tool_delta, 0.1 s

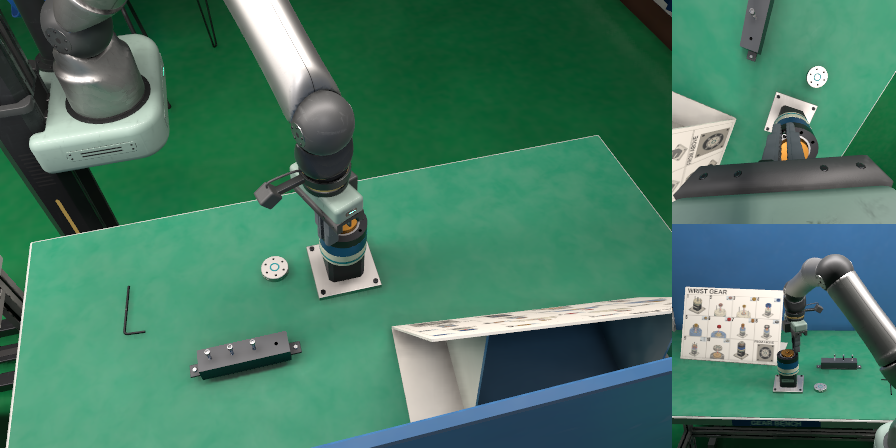R -23 681 506, 0 100 0, -61 0 79, 7. Camera 827, -1 79 61, 100 2 0

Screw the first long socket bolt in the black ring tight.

R499502500500500531493
